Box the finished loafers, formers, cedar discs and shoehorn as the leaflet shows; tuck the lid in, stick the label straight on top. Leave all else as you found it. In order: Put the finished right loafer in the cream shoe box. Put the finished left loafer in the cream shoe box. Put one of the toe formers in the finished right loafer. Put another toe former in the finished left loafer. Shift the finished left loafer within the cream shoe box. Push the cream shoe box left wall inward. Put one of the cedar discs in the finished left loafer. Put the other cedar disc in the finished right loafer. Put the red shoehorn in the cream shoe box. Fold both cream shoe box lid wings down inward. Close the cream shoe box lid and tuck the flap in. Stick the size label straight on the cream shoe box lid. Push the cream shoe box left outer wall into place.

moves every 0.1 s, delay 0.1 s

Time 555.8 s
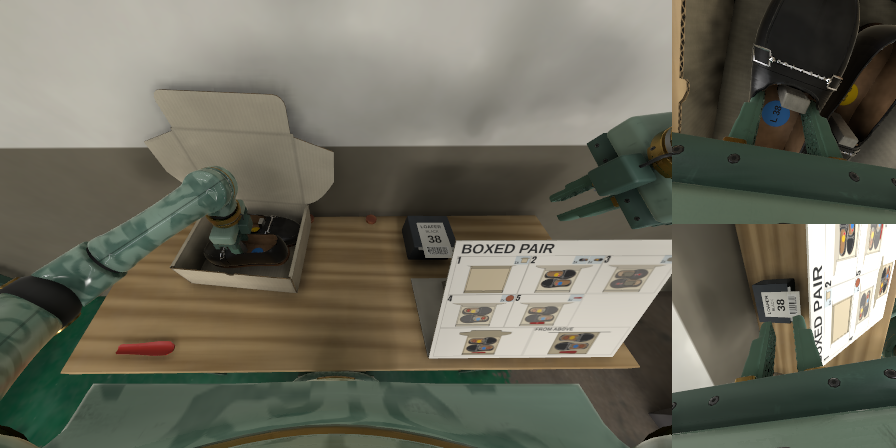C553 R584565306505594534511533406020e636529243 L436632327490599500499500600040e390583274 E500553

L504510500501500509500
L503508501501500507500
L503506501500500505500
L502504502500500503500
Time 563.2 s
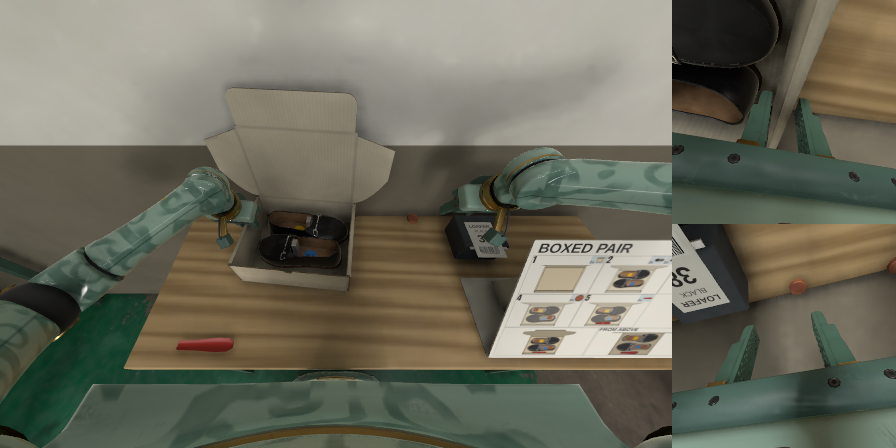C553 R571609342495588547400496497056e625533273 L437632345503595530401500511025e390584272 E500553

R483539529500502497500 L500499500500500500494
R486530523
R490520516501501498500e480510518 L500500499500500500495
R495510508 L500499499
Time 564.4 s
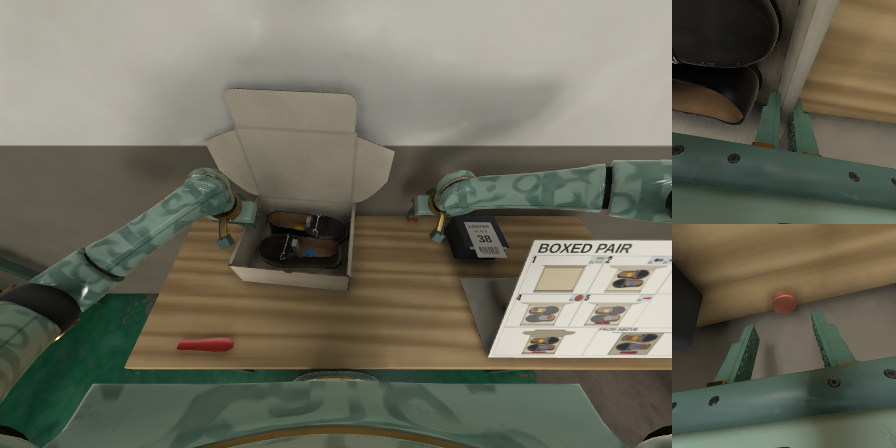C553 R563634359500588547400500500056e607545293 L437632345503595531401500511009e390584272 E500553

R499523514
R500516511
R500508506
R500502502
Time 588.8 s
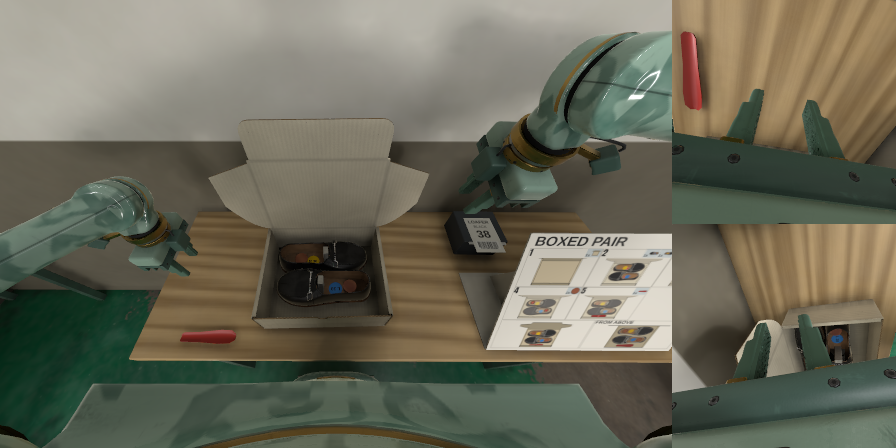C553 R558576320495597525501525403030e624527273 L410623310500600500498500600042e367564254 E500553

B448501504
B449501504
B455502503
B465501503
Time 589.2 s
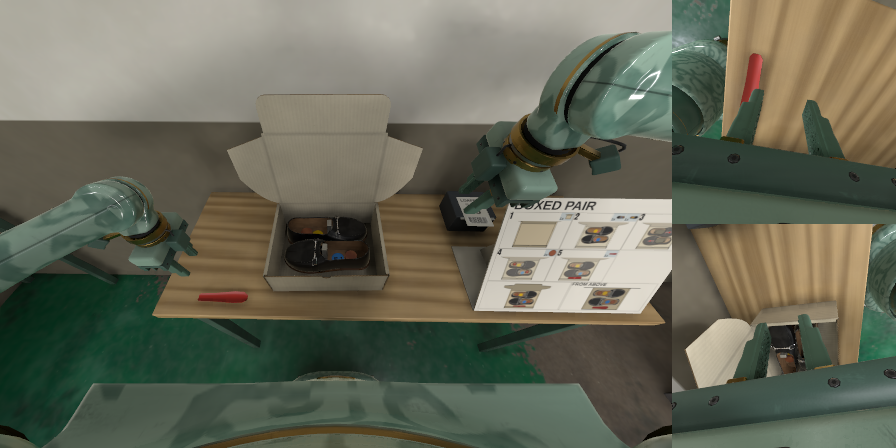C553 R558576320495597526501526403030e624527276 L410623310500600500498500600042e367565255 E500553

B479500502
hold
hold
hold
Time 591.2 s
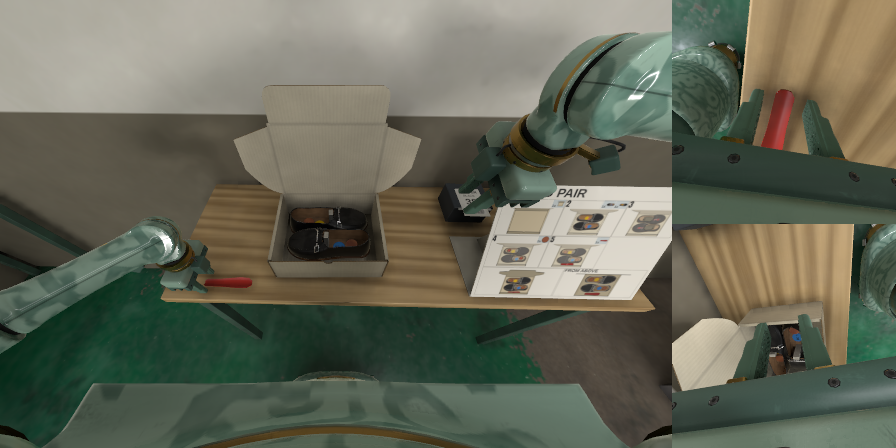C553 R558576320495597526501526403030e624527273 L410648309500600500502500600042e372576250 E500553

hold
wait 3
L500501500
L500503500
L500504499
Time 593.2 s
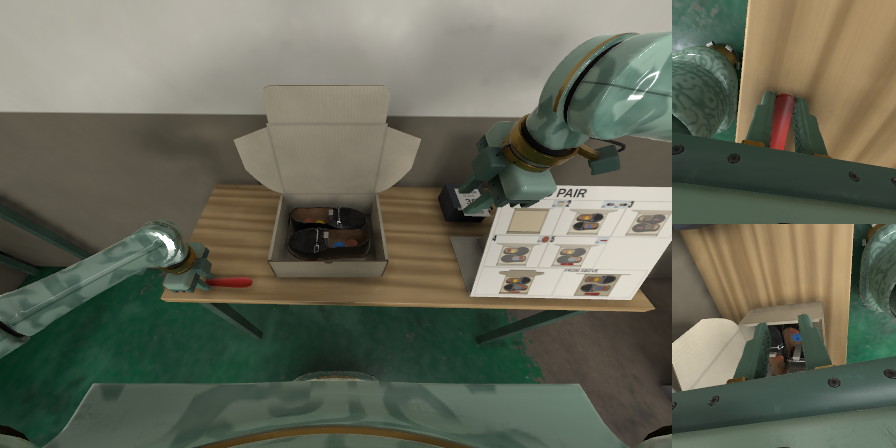C553 R558576320495597526501526403030e624527273 L410650309500600500502500600020e373577250 E500553

hold
hold
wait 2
L500489500
L501475499
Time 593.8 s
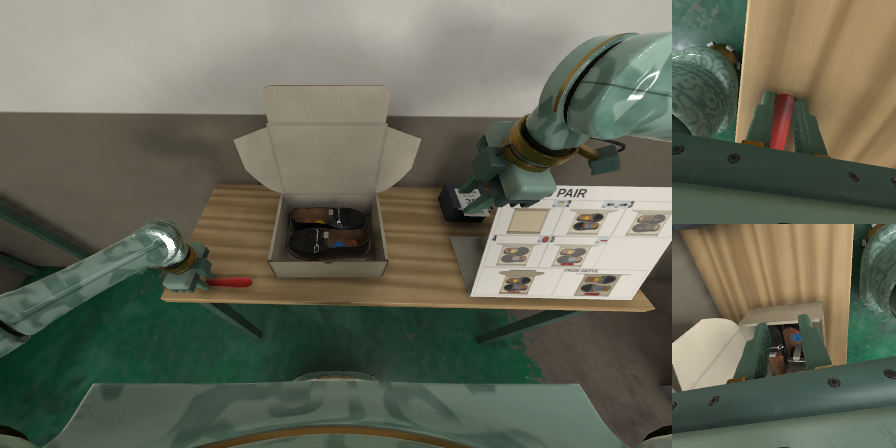C553 R558576320495597526501526403030e624527273 L410650309500600500502500600020e373577250 E500553

L502463499
L504456499
L512455500499501499500
L521456500
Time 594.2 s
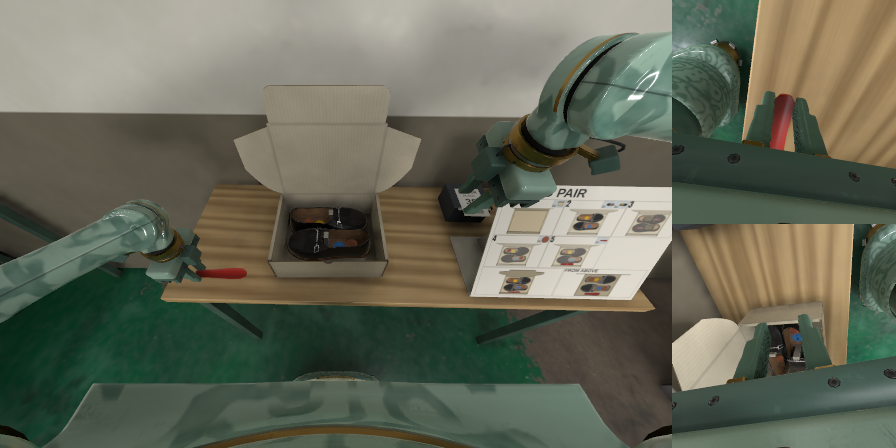C553 R558576320495597526501526403030e624527273 L412633309500600501502499600020e369569251 E500553

L529461501498501499500
L536467504497502498500
L541474509498501499500
L543480512498500500500
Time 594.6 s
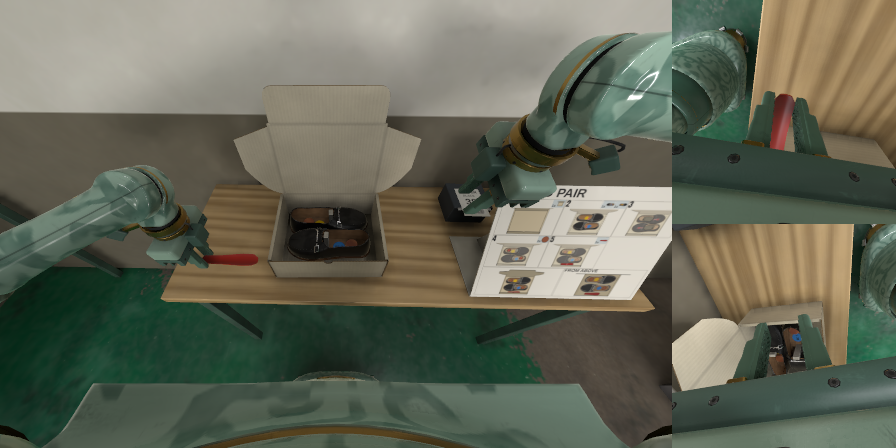C553 R558576320495597526501526403030e624527273 L426616311502600498504501600020e371567260 E500553

L544486515498499500500
L545490517498498501500
L546494517498498501500
L546498515498499501500e539503535
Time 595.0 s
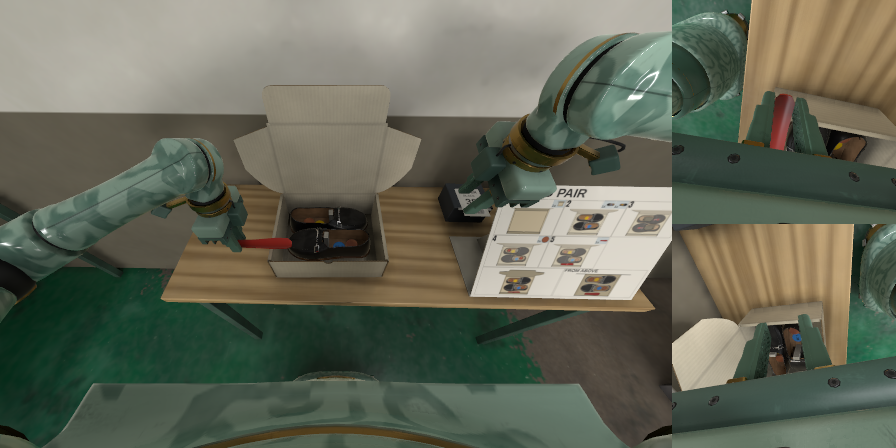C553 R558576320496597526501526403030e624527273 L445611318500600495502505600020e384568279 E500553

L547502512498499501500e542505531
L547506509498499501500e542505526
L546511505497500502500e542506521
L543513502497500502500e541507516
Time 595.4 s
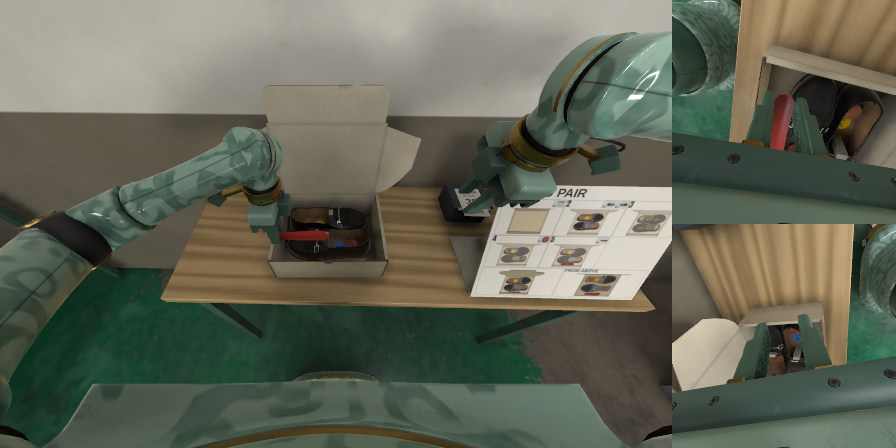C553 R558576320495597526501526403030e624527273 L466613323497600491500509600020e402569293 E500553

L533512500
L522509499499500500500
L511506498
hold
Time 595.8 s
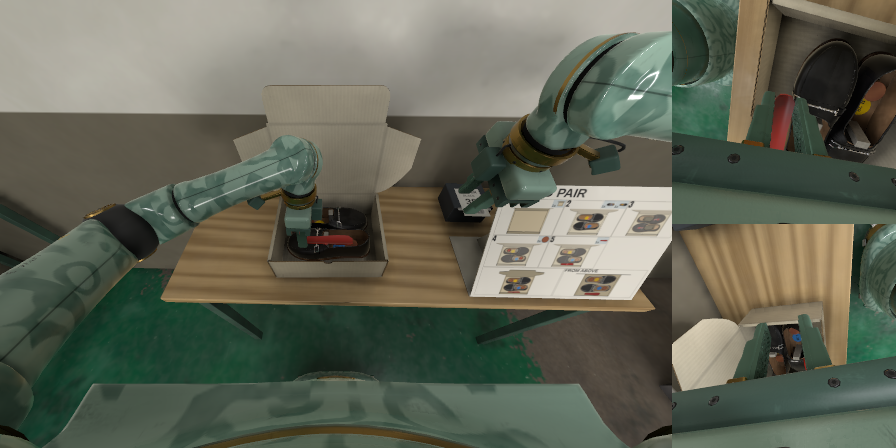C553 R558576320495597526501526403030e624527273 L479617323495599488500512599020e416572299 E500553

hold
hold
L498511498500501500500
L497524496
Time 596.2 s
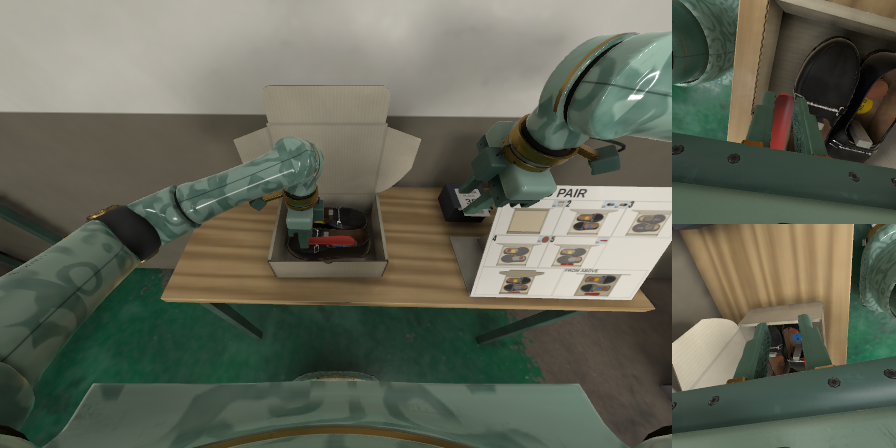C553 R558576320495597526501526403030e624527273 L479618323495599488501512599020e417572298 E500553

L498533497
L499537498e507527484
L500534498e507525484
L500530497e506520487
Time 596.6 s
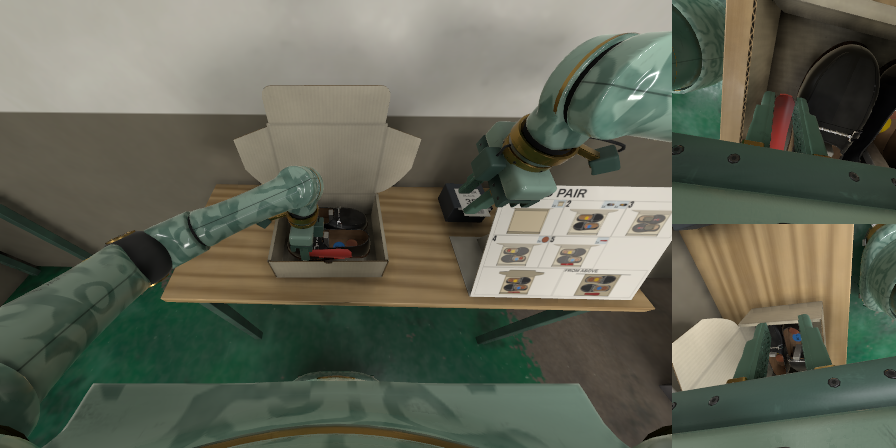C553 R558576320495597526501526403030e624527273 L478633321495599487501513599020e418582293 E500553

L500525497501501500500
L500524497
L500529497
L501502504499500500510
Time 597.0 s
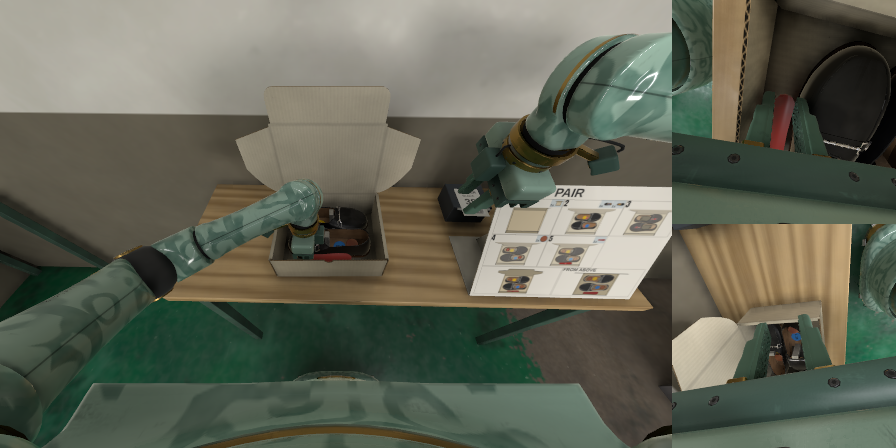C553 R558576320495596526501526403030e625527274 L479638322496600492502508600020e419587291 E500553

L500501502
hold
hold
hold
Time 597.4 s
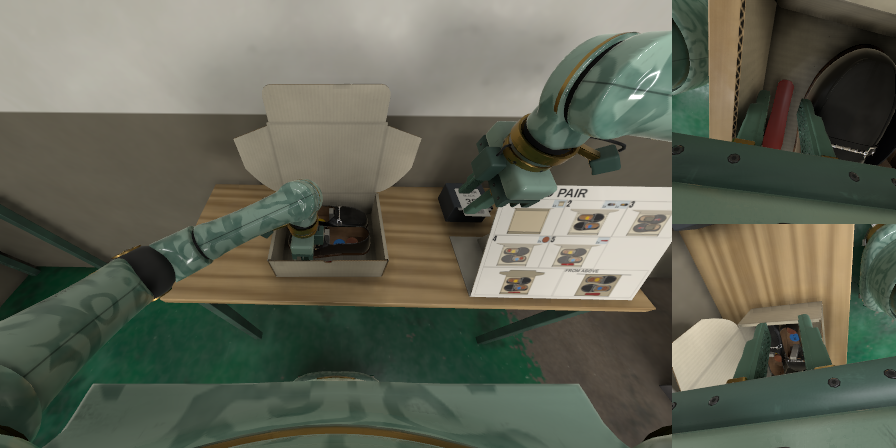C553 R558576320495597526501526403030e624527273 L479638321496600491502509600030e419587289 E500553

L500499500500500500490
hold
hold
R496497512498500501500 L500487501500500500504
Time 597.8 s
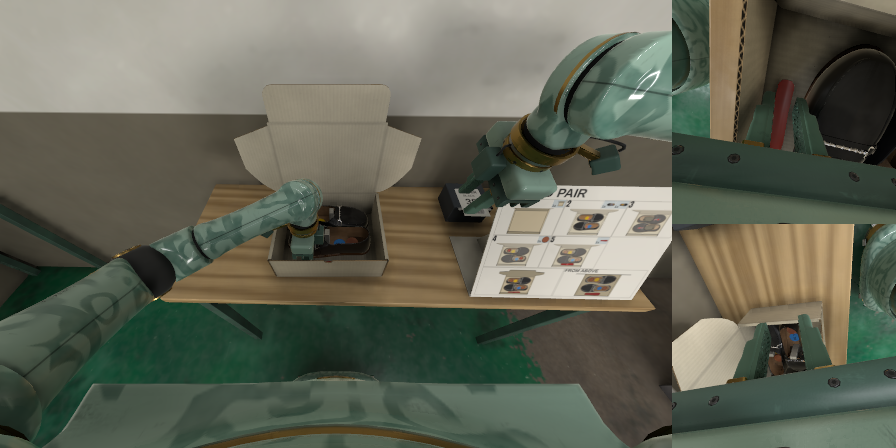C553 R558576320495597526501526403030e624527273 L479638321496600491502509600020e419587289 E500553

R493494526497500502500 L500473503
R490491537495499503500 L500464504
R488489543495499503500 L499457504500500500506
R488487546495500503500 L495454506500501499500
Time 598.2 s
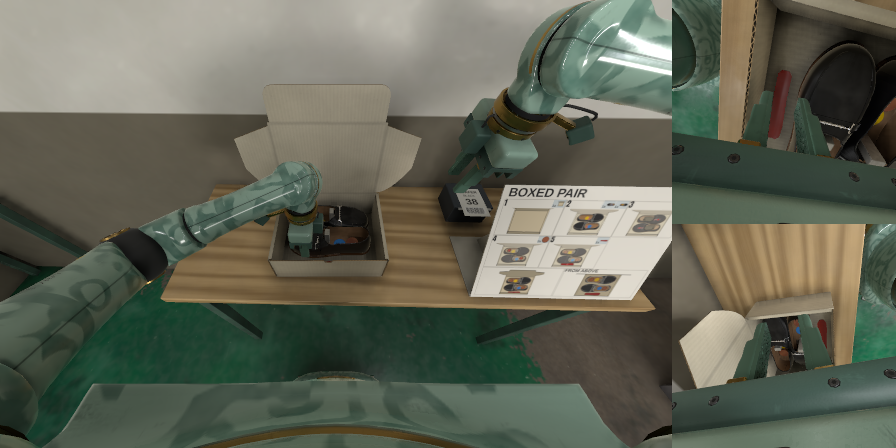C553 R554573333492598519501519402030e619526279 L479626323496600492502508600030e417580293 E500553

R488486546496500502500 L489456511500501497500e488474510
R487485546496500502500 L481460518500500494500e483481503
R487486546496500503500 L475465524501500492500
R486491546495500503500 L472468526502501491500
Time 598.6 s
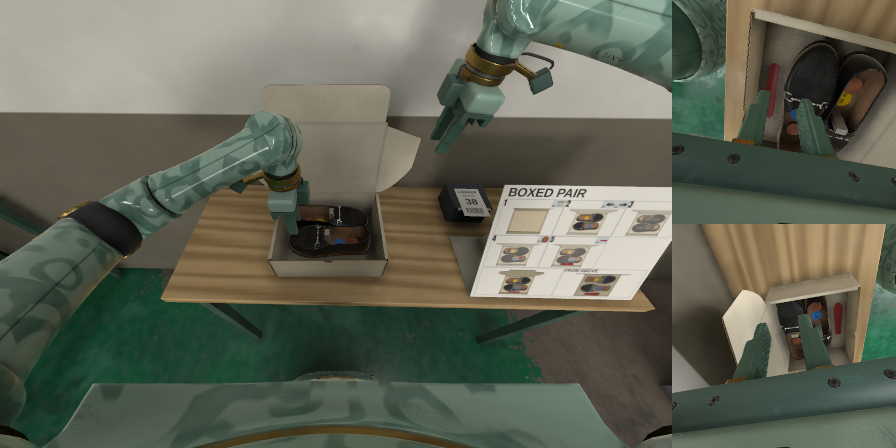C553 R549567353488599511500511401030e605523293 L472607330503600493503507600030e411569298 E500553

R485496543494500503500 L472469526502501492500
R486502533495500503500 L472469526502500492500
R489506521496500503500 L471468525501500492500
R494505509 L471467524501499492500
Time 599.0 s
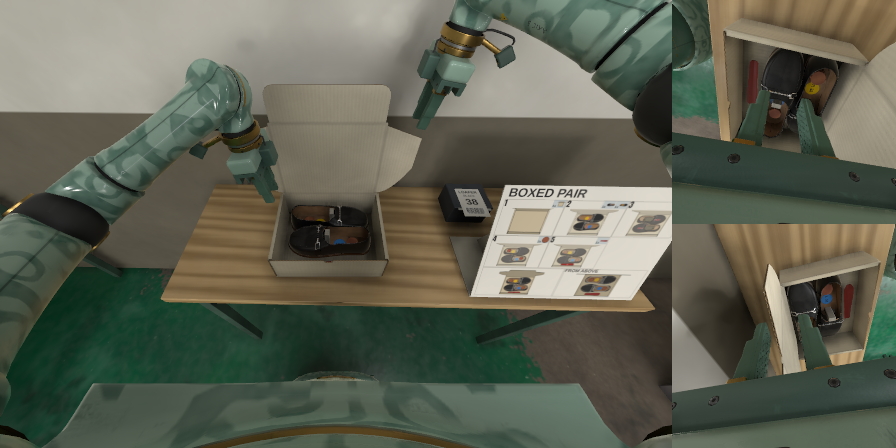C553 R543566370483599501500501400030e585524304 L460593342516599495504504600030e403563296 E500553

L471468523502499493500e492487500
R501499500 L471468523502499493500
L471469523502498493500
L470470525502498492500
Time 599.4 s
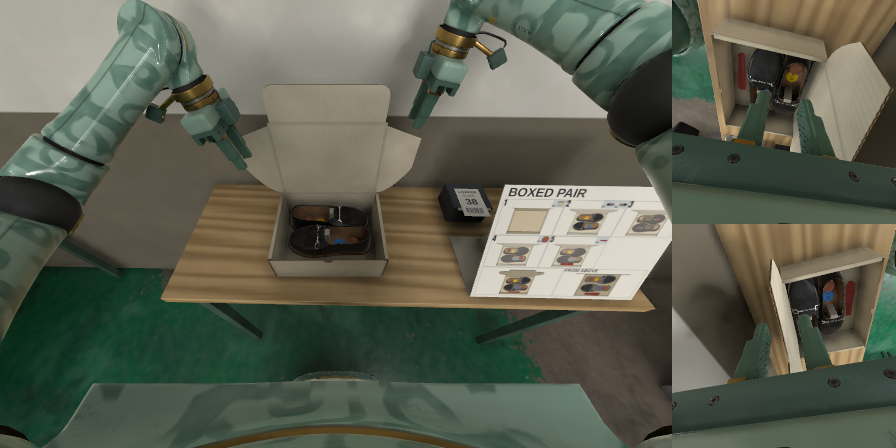C553 R543567371482598500500500400030e580525306 L447579353528596497503502600030e399556297 E500553

L470473527502499490500
L473483530501499487500
L477496532501498484500
L487508525501499485500
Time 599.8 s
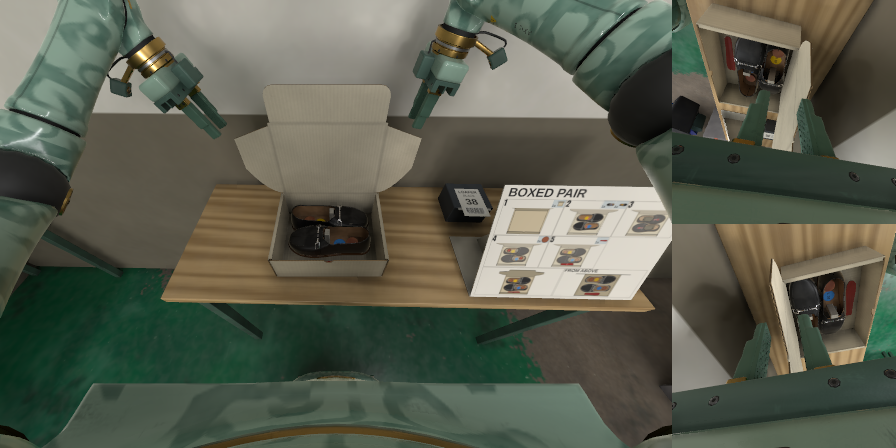C553 R543567371483598500500500400030e580525306 L434570366545589499501501600030e400549299 E500553

L497514515501499489500
L501510507501499495500
L501504502
hold
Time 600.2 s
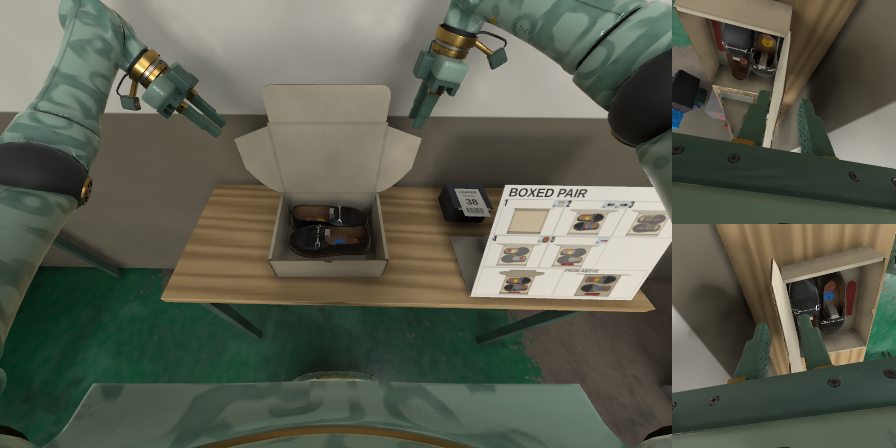C553 R543567371483598500500500400030e580525305 L432574371557582500501500600030e405548302 E500553

L500500499500500500500
hold
hold
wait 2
R499499499
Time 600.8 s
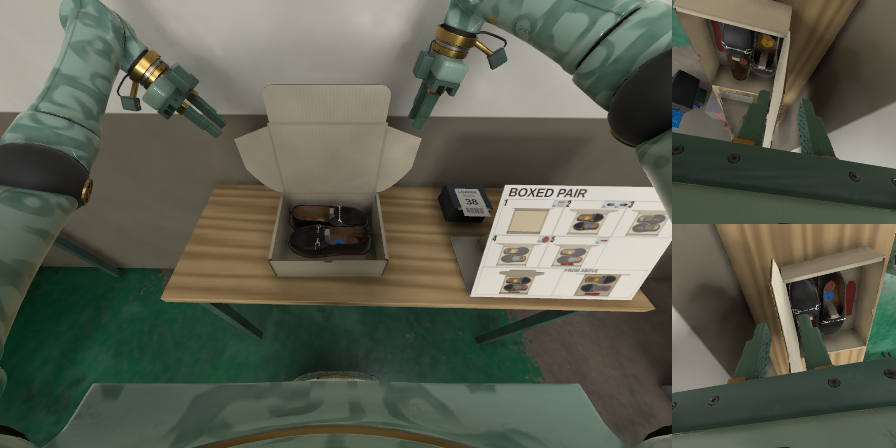C553 R543567371483598500500500400030e580525306 L432574371557582500501500600030e405548302 E500553

L500499498
hold
hold
hold
R499508500 L505507500
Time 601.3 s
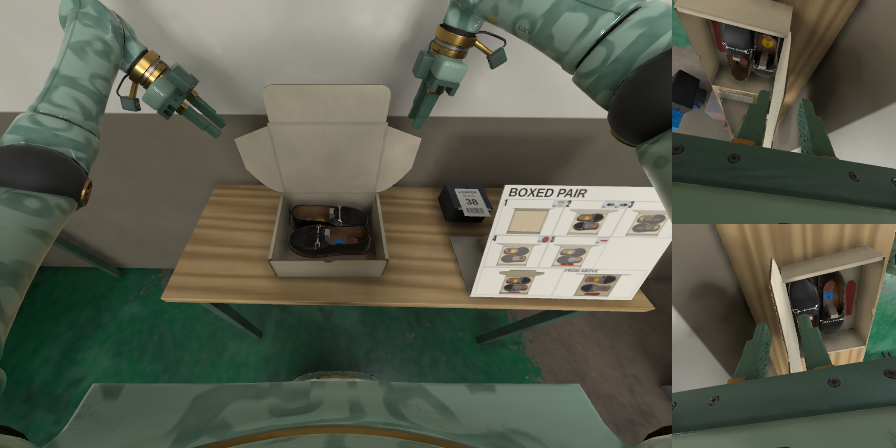C553 R542567371483598500500500400030e580525306 L432574371557582500500500600030e405548302 E500553

R498516501 L510515500
R498521502 L512520499
R497522501 L513521499
R497519501 L512519499
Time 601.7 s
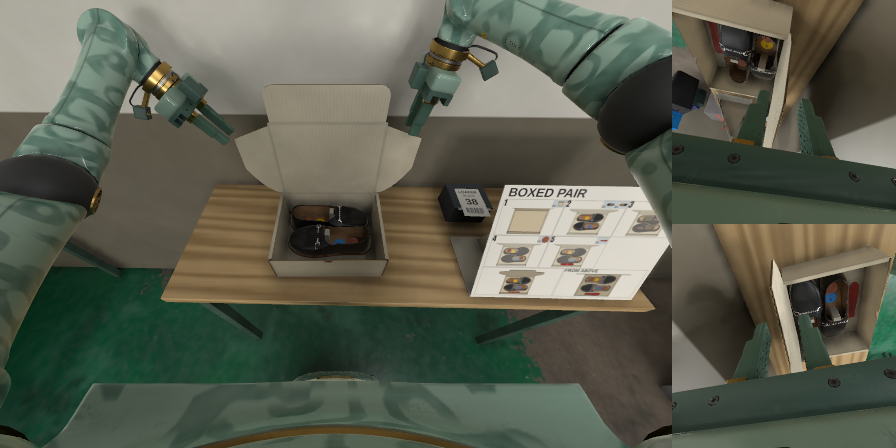C553 R542573372483598500500500400030e580528306 L435580371557582500500500600030e406553301 E500553

R498515501 L510515499
R499509500 L505508499
R500503499499500500500
L500499499
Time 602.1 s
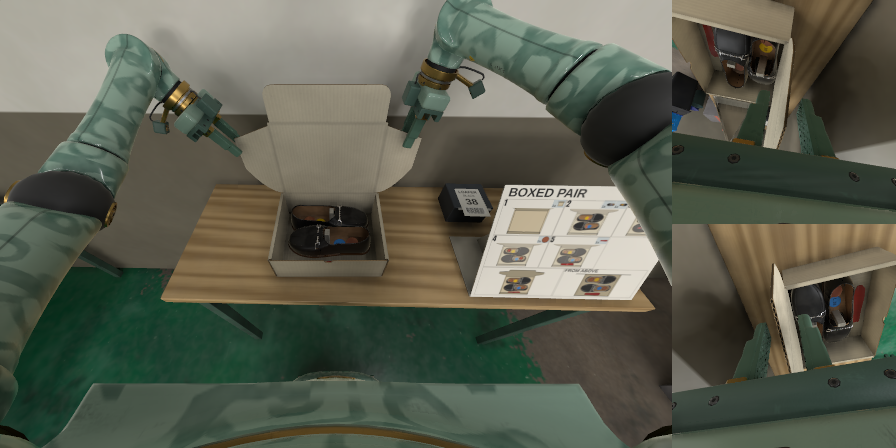C553 R541580372483598500500500400030e580532306 L440586371557582500501500600030e407558301 E500553

R500499499500500500470 L500499499500500500470
hold
hold
hold
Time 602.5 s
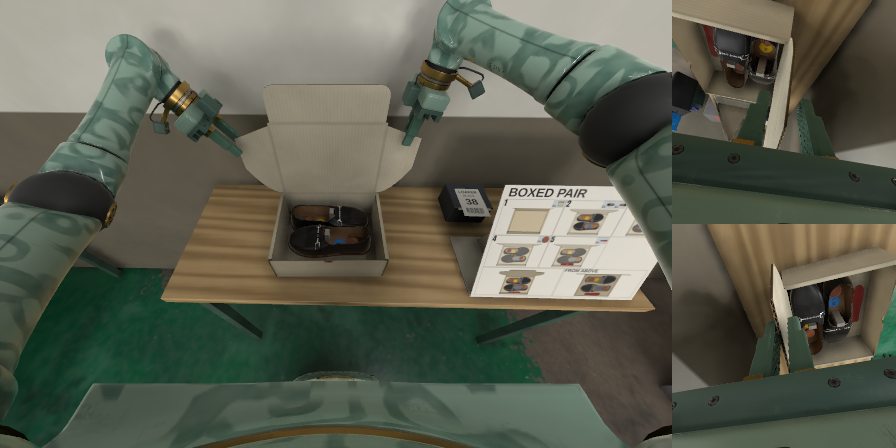C553 R541580372482598499500499400003e579532307 L440586371557582500500500600030e407558301 E500553

hold
hold
hold
hold
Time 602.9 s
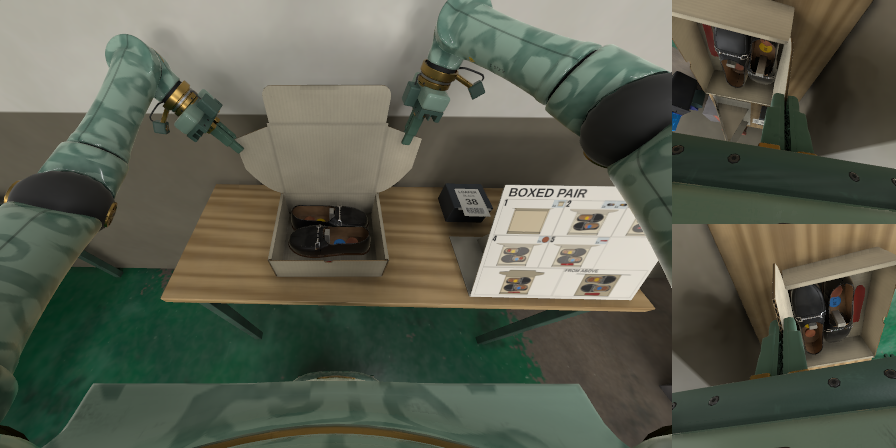C553 R541580372482598500500500400002e580532307 L440586371557582500500500600002e407557301 E500553

R500499496500506500500 L501500495501495500500
R499499493500513500500e512493496 L502500490501488501500e483523484
R498499489500520499500 L503500484501480500500
R497499487500526500500 L505500481501475500500
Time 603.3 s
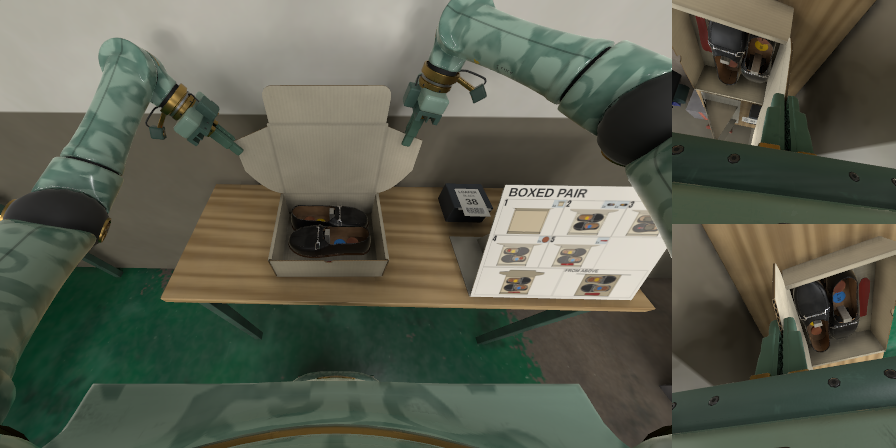C553 R541580371483598503487501401002e583531305 L440586368556582508486500599002e403562297 E500553

R496499486499528500500 L507500480501474499500
R495499486499529500500 L509500481501475499500
R494499487499528500500 L510500482501475499500
R493499487499527500500 L512500483501474499500e491512481
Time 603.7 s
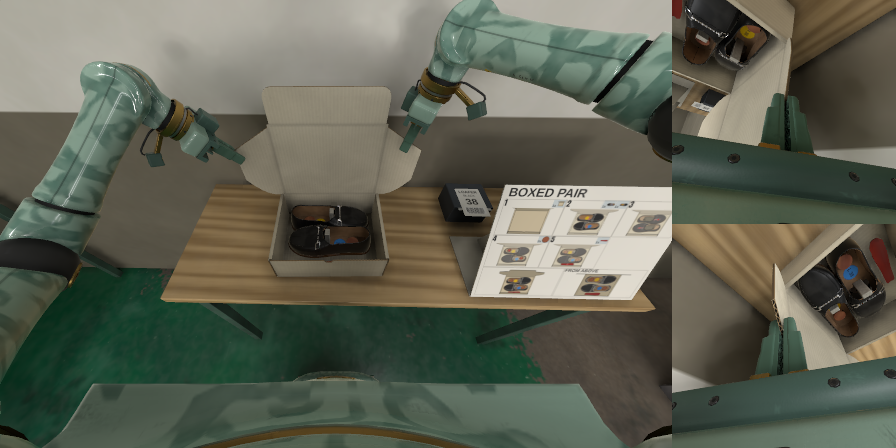C553 R539580365485598512447502415002e591527302 L443587360548582531448498585002e392572284 E500553

R492499488499527500500 L513501485501474499500e496511487
R491499489499527500500 L514501487501475499500e499507494
R490499491499527500500 L514501488501475498500e503506499
R489499492499526500500 L515501489501474498500e508505504
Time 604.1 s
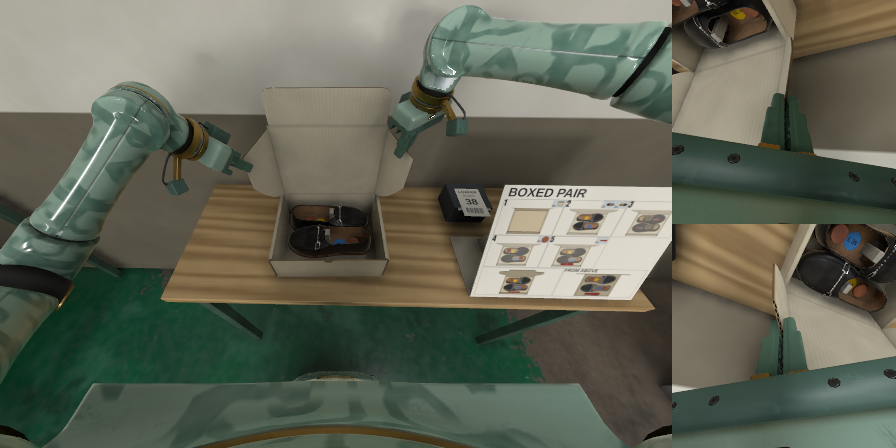C553 R535581361490598519417502444002e593522300 L448587354532581550417498556002e389577278 E500553

R489499492499527500500 L517502491501475499500e514504509
R489500493499527501500 L517502493500475498500e520504514
R489500494500526501500 L517503493501474498500
R489502492502524501500 L516505492504476498500
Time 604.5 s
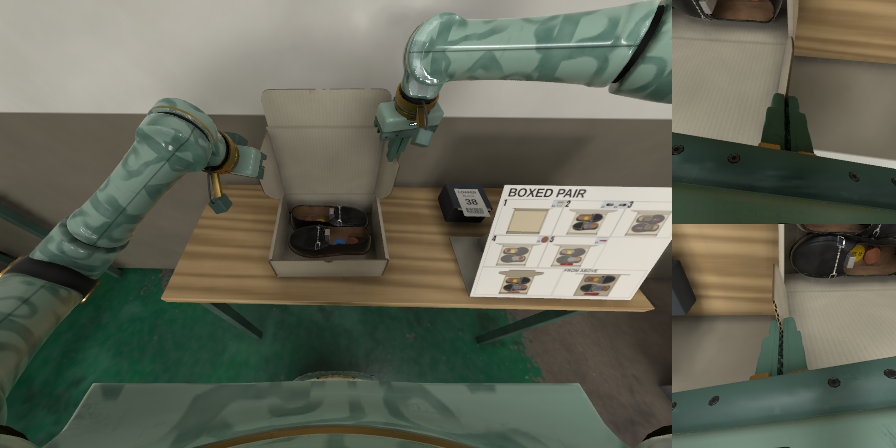C553 R530581358497597523402501482002e588517301 L455587350510579560402499518002e395578282 E500553

R493507482510517501500 L510512486511484498500
R498514472517508500500 L504520478519493498500
R500518467520503500500 L500524474521498499500
R501521468520501500500 L499526475521499499500
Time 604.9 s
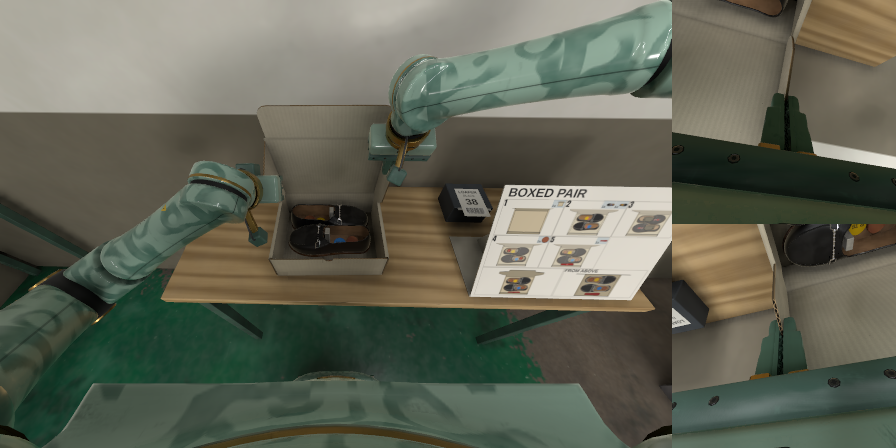C553 R527585349501590544400500503002e589512299 L459593343499563578400501499002e399586279 E500553

R501525471520500499500 L499528477522499499500e480510464
R501527472520501499500e495530512 L499530479521499500500e484507469
R501530475519501500500e497555514 L498532482520500499500
R501531479520500500500e499570511 L499533485520500500500
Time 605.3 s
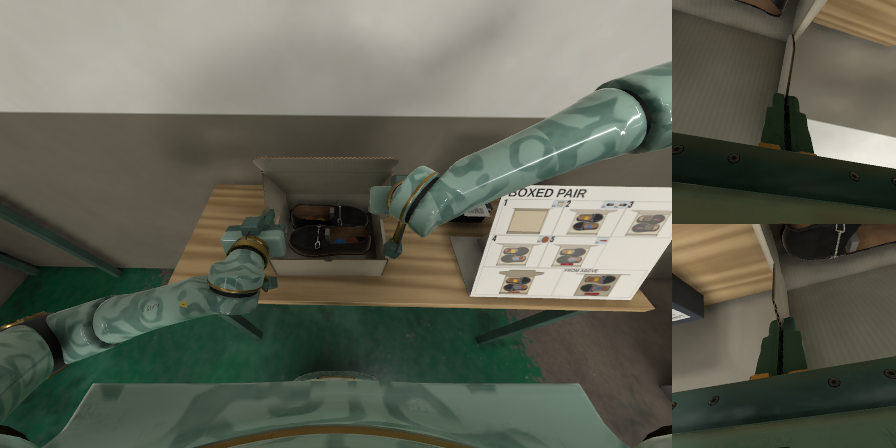C553 R527596337501569572400498502002e590518301 L459605333499531595400502498003e390591263 E500553

R500527484515500500500e500567503 L499528488515500500500
R500519489510501500500e502551497 L499520492510500499500
R500511494505500500500e502527497 L499511495504500499500
R500505498500500500500
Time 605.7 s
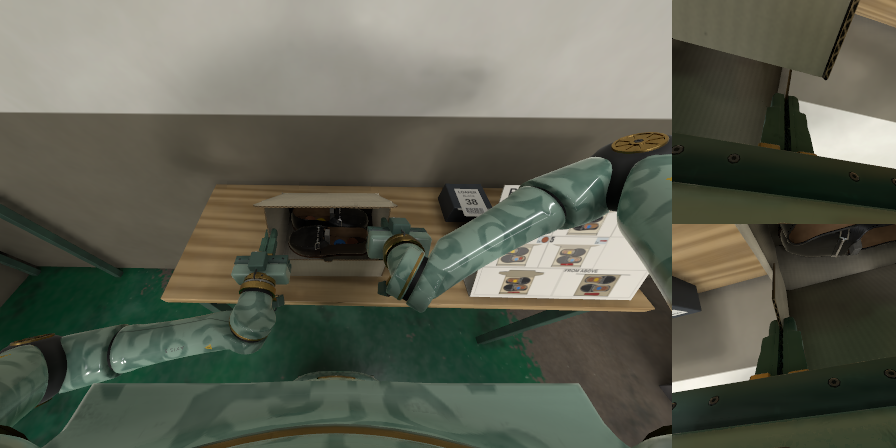C553 R527605330500549587400498502002e589546303 L459615328500507600400502500002e390595256 E500553

L499502499
hold
R500500500500500500500
hold
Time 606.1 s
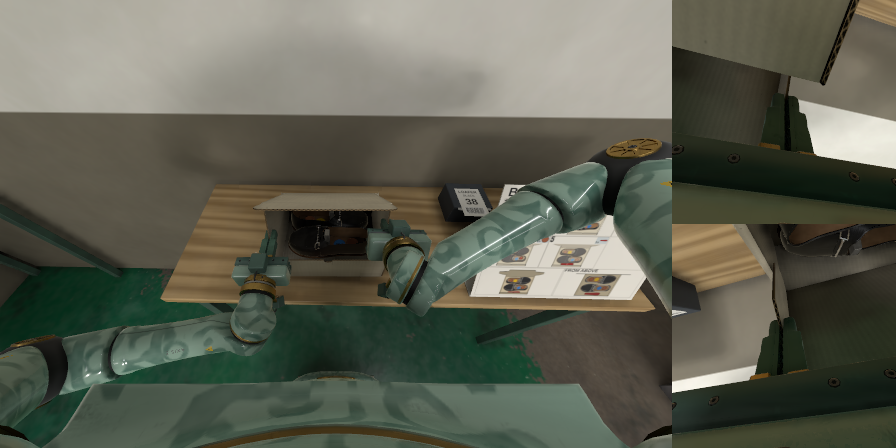C553 R527605330500549587400497502002e589548303 L459615328500507600400502499002e391595255 E500553

R500499500
hold
R500499500500500500512
hold
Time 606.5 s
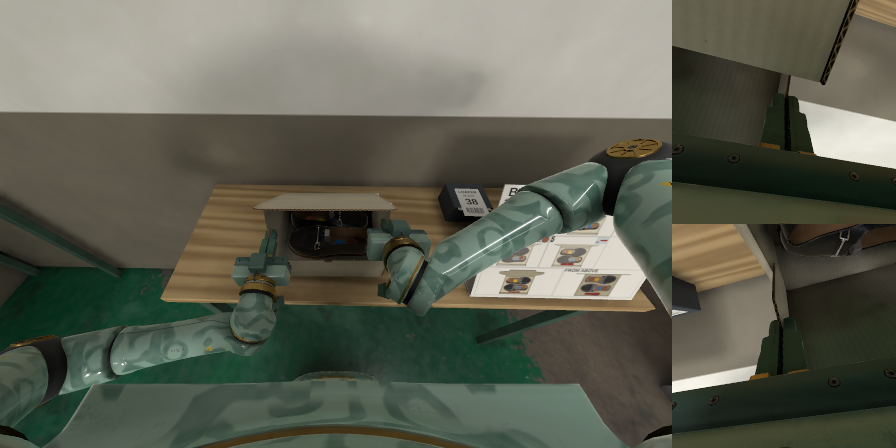C553 R527605330500549587400498502003e589548303 L459615328500507600400502500002e391595255 E500553

R500500499
R500499490498500500500e505511496
R499497478497500499540e510526491
R500491480494497493540e510519491
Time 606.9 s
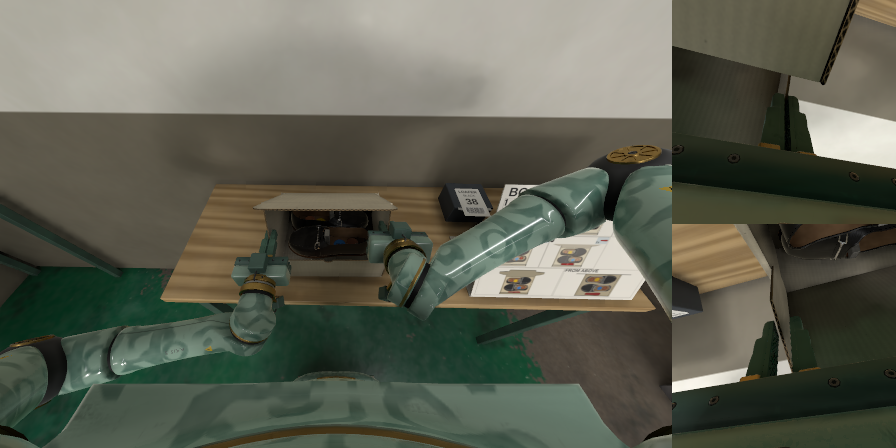C553 R527604327500551586400498502028e590549302 L459615328500507600400502500002e391595255 E500553

R500483490488493486536e507494498
R498478496484490482500
R498475497484487481500
R496472495484485482500
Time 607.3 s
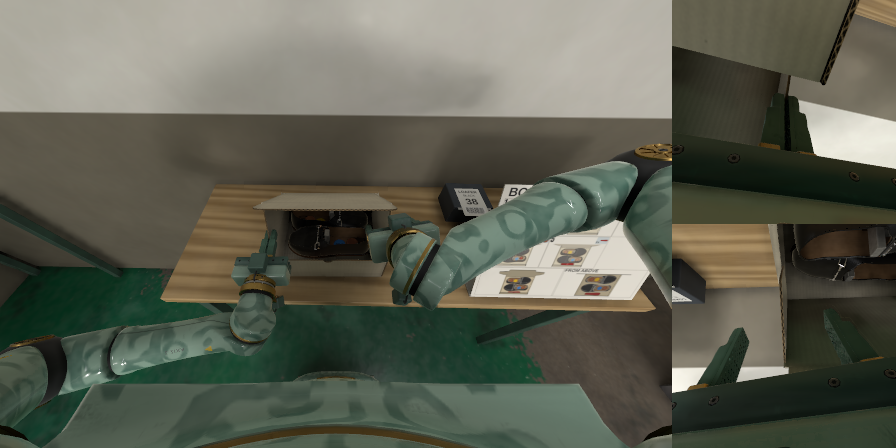C553 R527597322503565576402519488079e593548301 L459615328500507600400502500002e391595255 E500553

R494469492484484483500
R492466490485483485500e496456500
R490463488486481486500
R489462486487480487500
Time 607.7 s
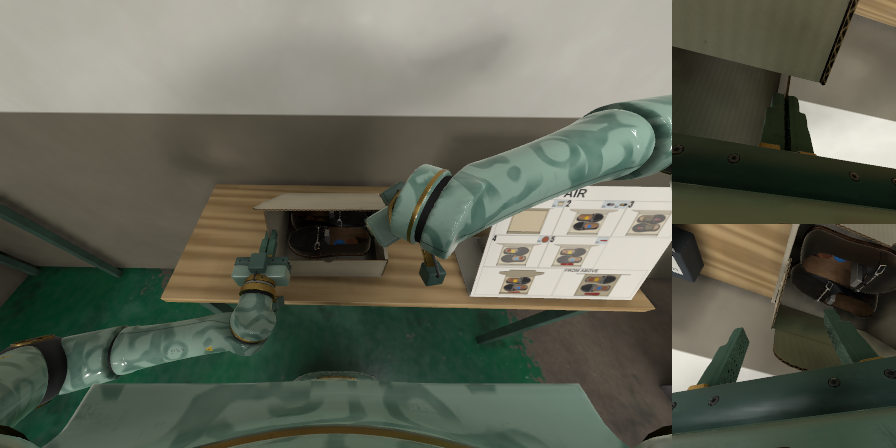C553 R524583319504580560417536458079e592531302 L459615328500507600400502500002e391595255 E500553

R488463485488480489500
R486463487489478491500
R484465489489477492500
R480471495488476493500e489492502
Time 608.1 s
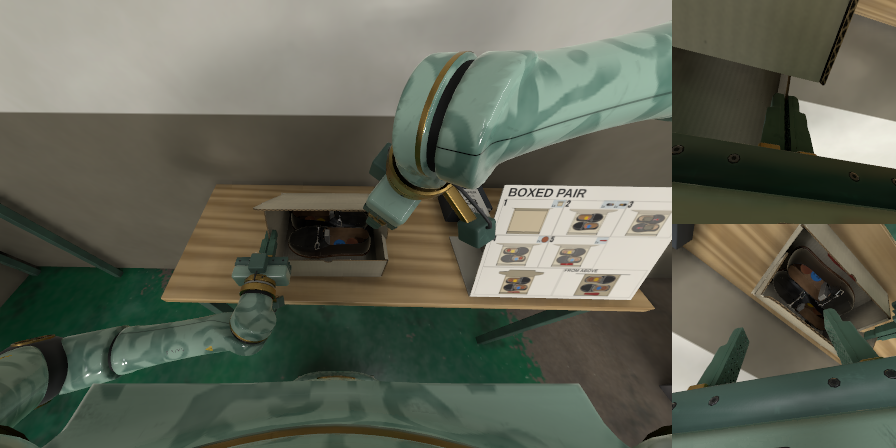C553 R519567313500589546442538428079e590517300 L459615328500507600400502500002e391595256 E500553

R476479503488476494500e484505508
R473491513489478496500
R470502521490480499500
R471510526491483501500
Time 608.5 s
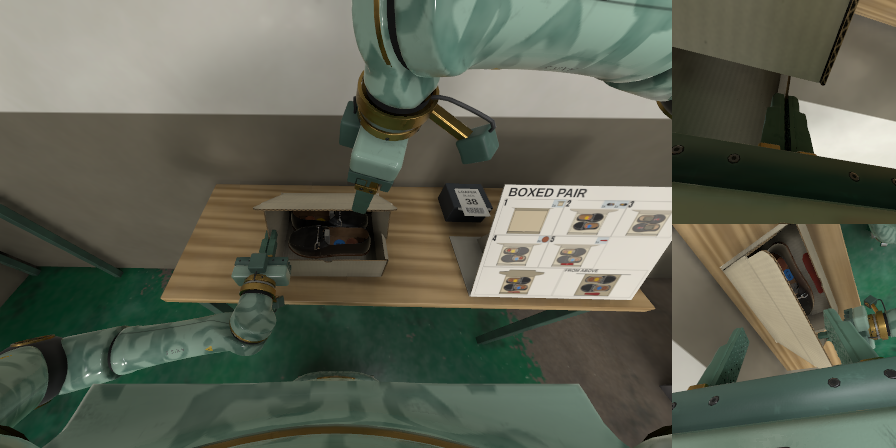C553 R508560315495596529474526407079e583517303 L459615328500507600400502500002e391595255 E500553

R473515528493486502500
R475519529494488502500
R477520526495489502500
R484526516497493502500
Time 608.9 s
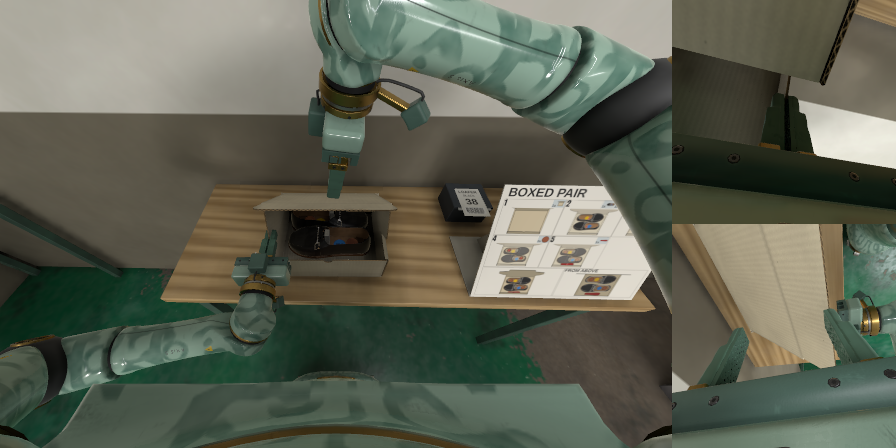C553 R497566328488598514495514401079e573530308 L459615328500507600400502500002e391595255 E500553

R492533503e495533501
R498535492501499501500
R500535485
R501536490
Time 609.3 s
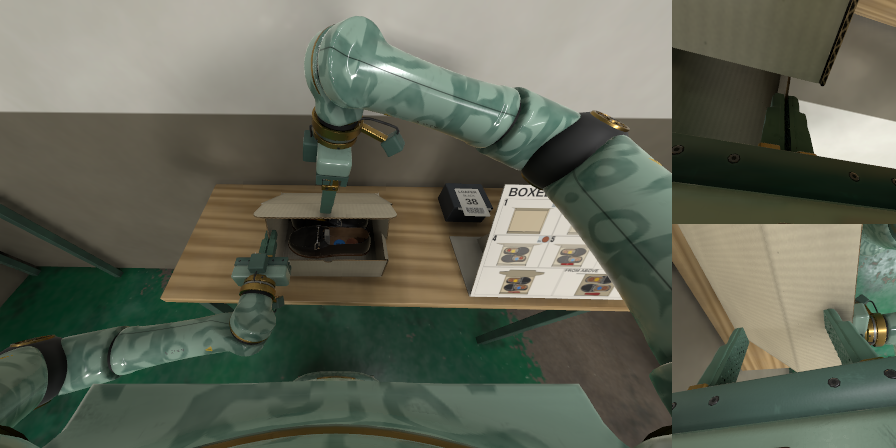C553 R493580328486598512500512401079e570543309 L459615328500507600400502500002e390595255 E500553

R501538498
R501538508
R500535517
R500527522
